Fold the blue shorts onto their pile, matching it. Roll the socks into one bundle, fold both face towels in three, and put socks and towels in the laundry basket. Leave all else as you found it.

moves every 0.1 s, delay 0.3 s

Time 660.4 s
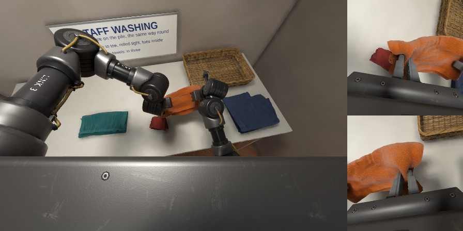C563 R531658356478587543594507533013e556642263 L488657342507586551596480519008e437569332 E500563

L500500500500501500497 B507500418
L500500501500500500497 B506500414
R501500500500501500500 L500500500500500500497 B506500413
L501499498500500500497 B507500413
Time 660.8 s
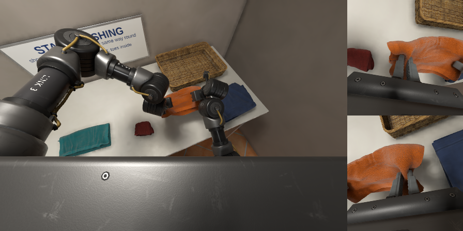C563 R531657356478587543594507533013e556642264 L488657342508585551596480518008e437569333 E500563

B507500413
L500500500501501500497 B507500414
B507500415
B506500418
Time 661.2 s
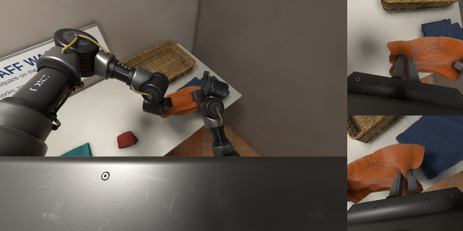C563 R531658356478587543594507533013e556642264 L488657342508586551596480518008e437569333 E500563

L500499499500500500500 B506500421
B506500427
B506500430
B505500435
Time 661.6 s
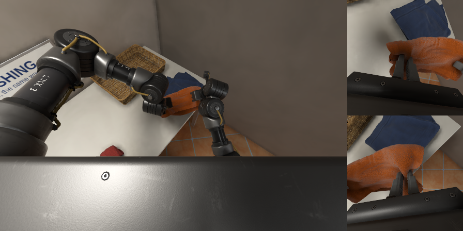C563 R531658356478587543594507533012e556642263 L488657342508585552596480518008e437569333 E500563

B505500442
R499499499500500500500 B504500449
R499499499500500500492 B503500456
B503500463
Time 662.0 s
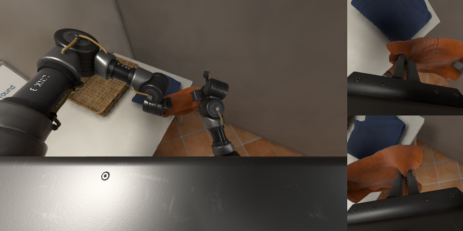C563 R531658356478587543594507533012e555642264 L488657342508585552596480518008e436569332 E500563

L499499499 B503500471
R499500500 L498500499500500500500 B502500479
R499500501 L498500500 B501500487
R498500500 B501500494
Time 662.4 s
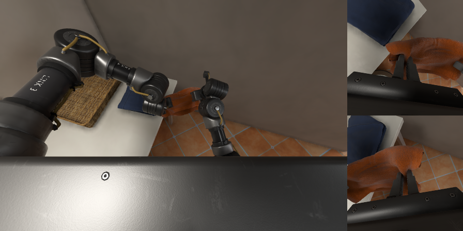C563 R531657356478587543594508533010e555642265 L488657343508585552596480518008e435569332 E500563

B508500499
B522500501
B537500500
B549500499
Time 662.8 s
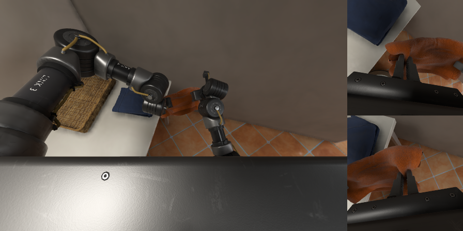C563 R530657356478587543594508533010e554642266 L488657342508585552596480518008e434569332 E500563

R501504507 B557500499
B561500499
B558500499
B553500499
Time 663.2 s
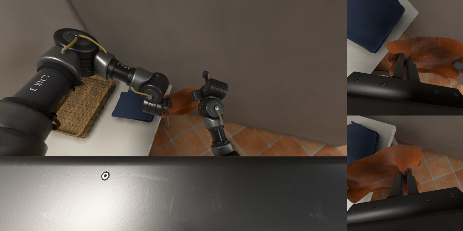C563 R530657356478587543594507533010e554642269 L488657343508585552596480518008e434569335 E500563

B541500499
B527500499
B512500500
B503500506
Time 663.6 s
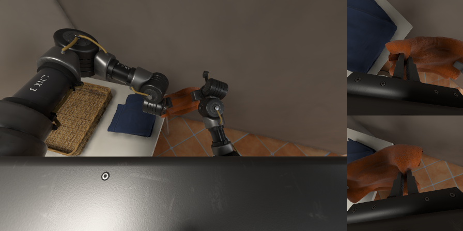C563 R530658356478588543594508533010e554642266 L488657342508585551596480518008e434569332 E500563

B501500515
B503500526
R498501502 L498501501 B504500535
B506500544
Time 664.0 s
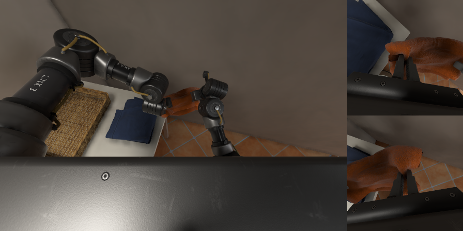C563 R530658356478587543594508533010e554642265 L488657342508585552596480518008e433569330 E500563

L498501502 B507500552
R499499499500499500500 B509500560
B509500567
R498498499 L498499499500499500500 B510500572
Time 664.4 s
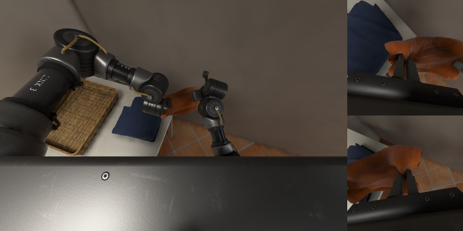C563 R530658356478587543594508533010e554642266 L488657342508585552596480518008e431569329 E500563

B510501578
R499500501 L499500501500499500497 B511501581
B511501583
B512501584
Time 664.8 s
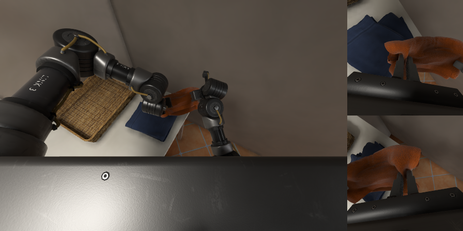C563 R530657356478587543594508533010e553642268 L487657342507585552596480518008e430569330 E500563

B512501583
B511501581
B510501579
L500500499 B510501576
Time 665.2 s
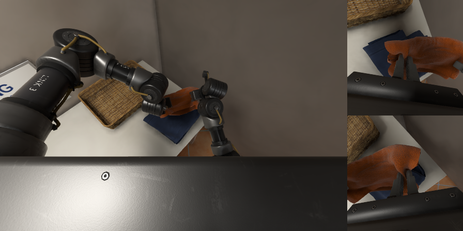C563 R530658356478588543594508533010e553642267 L487657342507585552596480519008e430569329 E500563

B510501571
L500500499 B509501564
B508501557
B507500549
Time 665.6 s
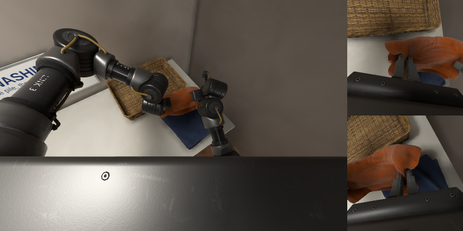C563 R530658356478588543594508533010e553642267 L487657342507585552596480519008e431569330 E500563

R502499499 B506500542
B504500532
L501500500 B503500522
R501500499 B501500512
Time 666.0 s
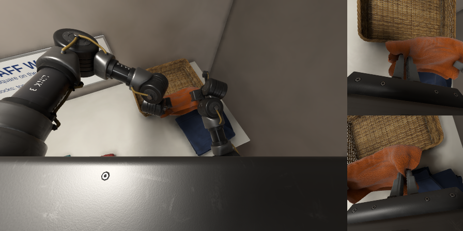C563 R530658356478588543594508533010e554642266 L487657342507585552596480519008e432569330 E500563

R502500499 L502499499 B505500505
L502499499 B516500504
B532500507
B545501511
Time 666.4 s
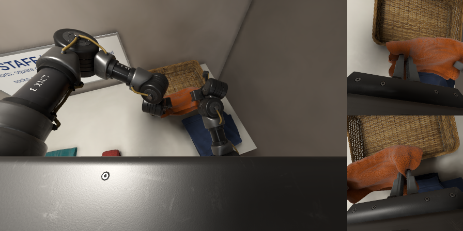C563 R530658356478588543594508533009e555642265 L488657342507585552596480519008e434569331 E500563

B552501512
B552501511
B543500508
B529500507
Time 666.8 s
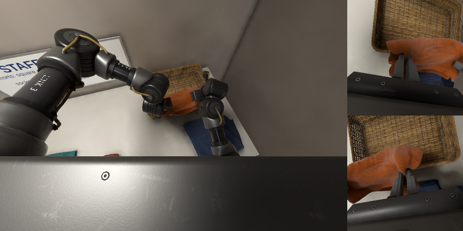C563 R530657357478587543594508533009e553642269 L488657343507585552596480519008e433569335 E500563

B512500503
hold
hold
hold
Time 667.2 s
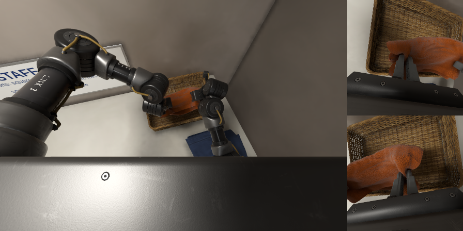C563 R530658355478588542594508533009e554642263 L488658341507586551596480519008e434569328 E500563

hold
hold
hold
hold
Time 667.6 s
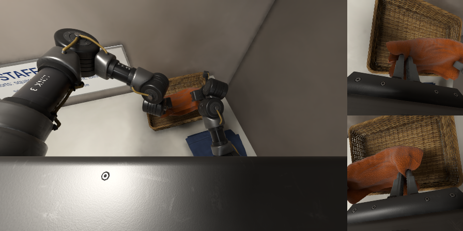C563 R530657357478587543594508533009e554642266 L488657343507585552596480519008e434569332 E500563

hold
hold
hold
R502502506500500498500 L502502506
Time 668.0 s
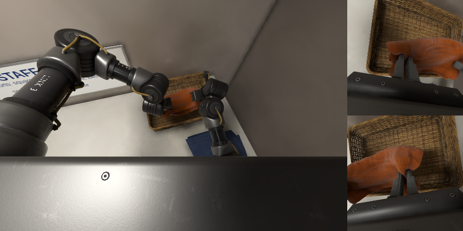C563 R530658356478587543594508533009e554642265 L488657342507585552596480519008e434569331 E500563

R505503509500501496500 L505504510499500499500
R507504510500502496500 L506505511
R507505509500502496500 L507506511499500499500
R507507509500501496500 L507507511499500499500
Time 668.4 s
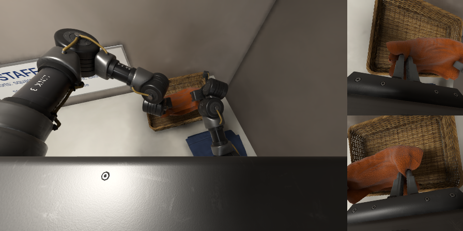C563 R531658357479588543594506533009e556642267 L488657343507585552596480519008e434569331 E500563

R507508510500501495500 L506509511498500499500
R507509509500501496500 L506510509498500499500
R507510508500502496500 L506510508498500498500
R508512506 L507512507
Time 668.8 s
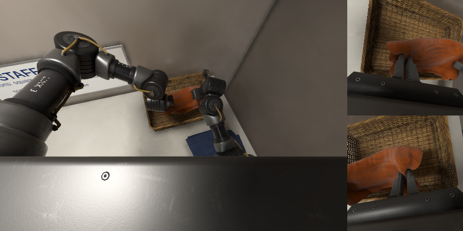C563 R534660361485589543595501530009e559641270 L491660348508586550596480519008e433571330 E500563

R509513506499501497500 L508514506498500499500
R508516505 L509516506498500499500
R509518507498501497500 L509518506497500499500
R509521505497501498500 L508521505497500499500
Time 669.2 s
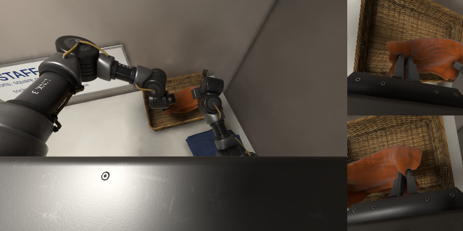C563 R536665364489590543596498528009e559641271 L494665351510587548596479519008e433574330 E500563

R508521505497500497500 L508521504497500499500
R506521503497500498500 L506521503497500499500
R504521502497500498500 L504520502497500499500
R503520501497501498500 L501520501496499499500
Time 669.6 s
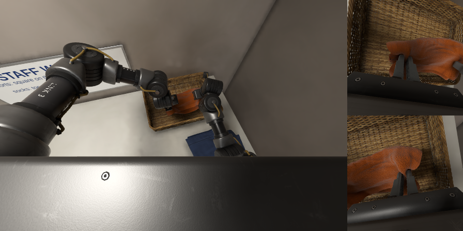C563 R540672366492591540596496528009e557640272 L497672353511589545596479519008e435579328 E500563

R501520500496500498500 L500519500496499499500
R500519500496500498500 L500519500496499499500
R500519499496500499500 L500520499495499500500
R500519499496500499500 L500519499495499500500
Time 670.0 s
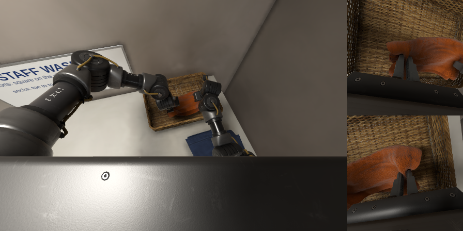C563 R541680367494593536596495528009e556639273 L498680354512591540595478521008e436584327 E500563

R500518499495500499500 L500518499495499500500
R500517500495500498500 L500517499495500500500
R500516500495500498500 L500516500494500500500
R500514500495499499500 L500514500494499500500e508506497
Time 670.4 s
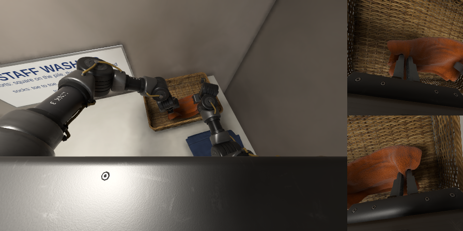C563 R541688367495595531596496528009e554638275 L498688354512593535595479523008e438588325 E500563

R500512500495499499500 L500513500494499500500e509504498
R500512501495500499500 L500512500495499501497
R500512501495500499500 L499512501494499501500
R500511502495500500500 L499511502494499502500
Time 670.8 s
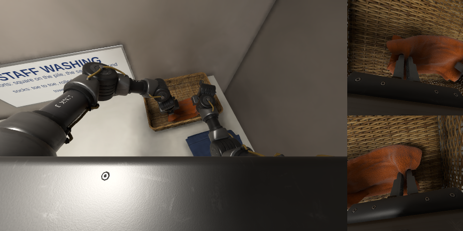C563 R541694367497597524596496529009e553637278 L498694354511595528595481525008e441591324 E500563

R500511502494500500500 L499511502494499502500
R499510503495500499500 L499510502494499502500
R499508503495499499500 L498509503494499503500
R499507503495499499500 L498508504494499503500
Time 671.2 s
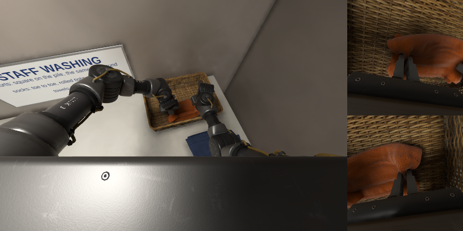C563 R541698368497598517596498529009e552634283 L498698355510597520595485527008e446593323 E500563

R499507503495500500500 L499506503494499503500
R499505502496500500500 L499504502
hold
hold
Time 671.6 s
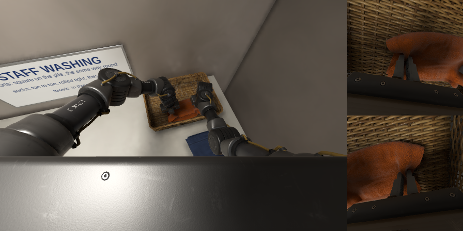C563 R541701369498599510596499529009e551630289 L498702356507599513595490528008e453595321 E500563

hold
R501501500500500500510 L498500500500500501506
R503501501500500500507 L497500500499500501508
R503501501 L497500499
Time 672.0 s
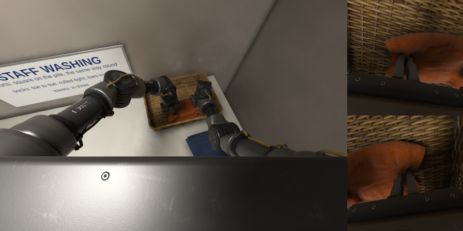C563 R540702369498600508596500529009e551629291 L498702356506599510595492529008e454595320 E500563

R504502501500500500505 L497500499499500500506
R503501501 L497500499
R504501501499500500511 L496500500500500500506
R503501501 L497500500
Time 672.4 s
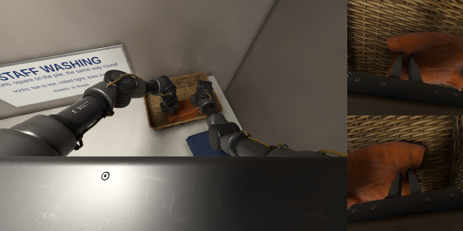C563 R541702370498600508596500529017e551629291 L497702356505599510595493529021e454595320 E500563

R504501501500500500506 L496501499499500500506
R503501502500500500500 L497501499
R503500501500500500506 L496500499499500501506
R503500502 L497500499
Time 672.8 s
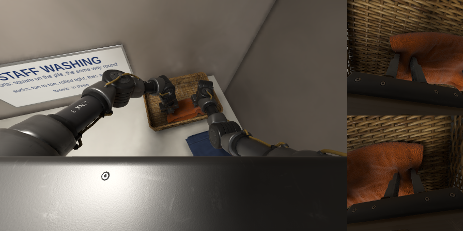C563 R542703370498600507596500529033e552629292 L495702356505599509595493529033e453595321 E500563

R503501501500500500506 L497500499500500501506
R504501502 L497500499
R503501501499500500506 L496500499499500500506
R503500501 L496500500
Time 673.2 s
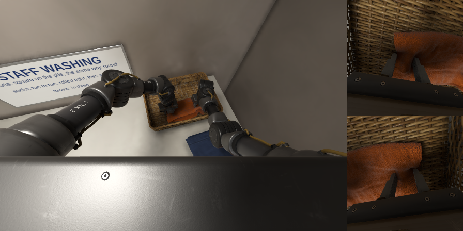C563 R544703371498600507596500529045e552628293 L494702355504600508595494529045e452595321 E500563

R503500501 L497501500
L498500500
L499499499
R501494500501500500500 L499493499502500500500
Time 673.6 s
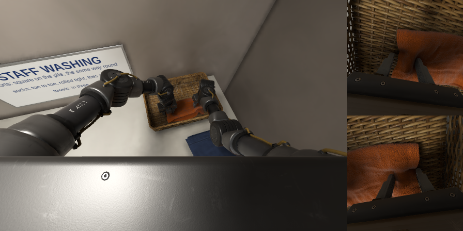C563 R545703371498600506596500529052e553627294 L493703355504600507595494529052e451595321 E500563

R501488499503500500500 L499488499503500500500
R501484499504500501500 L499484499504500500500
R500483499503500501500 L500483498503501500500
R501483500503500501500 L500483499504501500500
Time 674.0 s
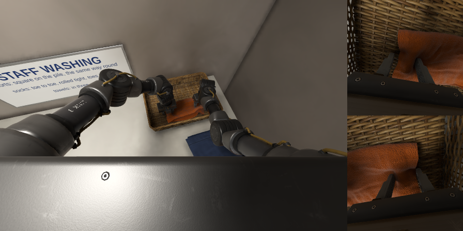C563 R545702371498600507596500529052e553629292 L492701355504600509596494529052e448593322 E500563

R501484499503500501500 L500484499504500499500
R501484499503500501500 L499484499504500499500
R501483499503500501500 L499483499503500499500
R501483500504500501500 L500483499503500500500
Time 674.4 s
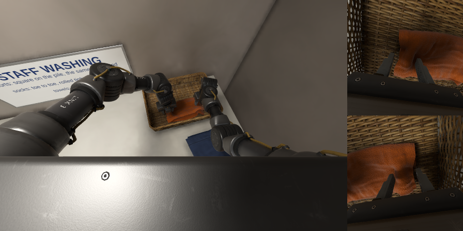C563 R546695371496599511596500529052e554632288 L492695354504599514596492528052e443589325 E500563

R501484499504500501500 L500483499503500500500
R501484499503500501500 L500484499504501500500
R502485500503500501500 L499485499
R501489500 L499490500502500500500
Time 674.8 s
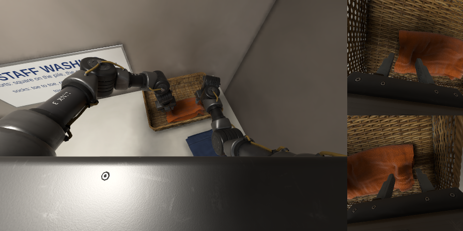C563 R546689371495599516596500529052e555634285 L492688354505598518596490528052e439585326 E500563

hold
hold
hold
L501500499498490498500e502500500
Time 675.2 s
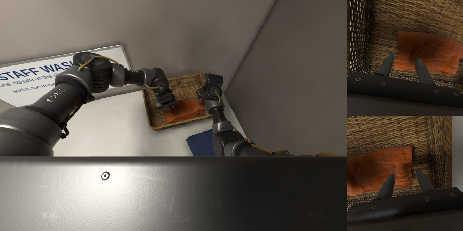C563 R547684371494598520596500529052e556635284 L492683354505597522596489527052e437583327 E500563

L501500499497480497500
L501500499496474496500
L501501499495474496500
L501501499495475497500
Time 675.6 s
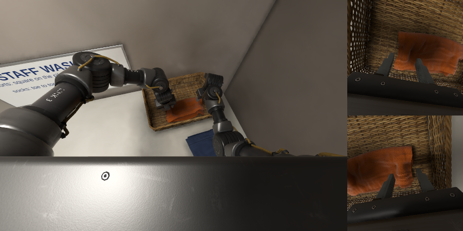C563 R547684371494598519596500529052e556635284 L492684354505598521593488534052e437583327 E500563

L500502499496476498497
L501502499496476498497
R500500500 L501502499497477498500
L501502499497478498500
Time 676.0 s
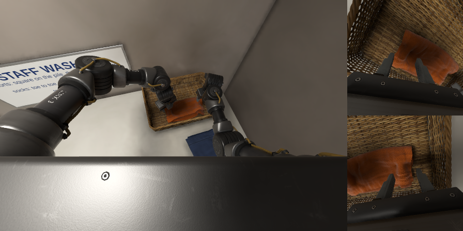C563 R547684371494598519596500529052e556635284 L492684353503599516576487564052e439587326 E500563

L500502499497479498500
L500502500497480498500
L500503499497480499500
L501504499497481499500
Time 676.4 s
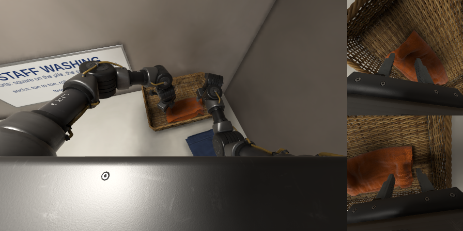C563 R547684371494598519596500529052e556634284 L492685353501599513552489584049e440590325 E500563

L501503499498482499500
L500503499498484499500
L500503499498485500500
L500504500498485500500
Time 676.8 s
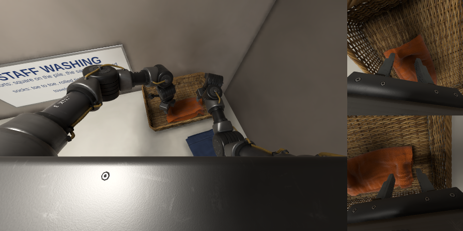C563 R547684371494598519596500529052e556634284 L493686353500600509528492596049e443592323 E500563

L501504499498486500500
L500504499498487499500
L500504499498489499500
L499505500499489499500
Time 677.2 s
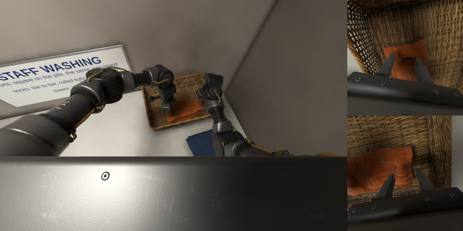C563 R547684371494598519596500529052e556634284 L493687353499600506508494600049e445594322 E500563

L500506500499490500500
L500508500499490500500
L501509499499491500500
L500510499499492499500
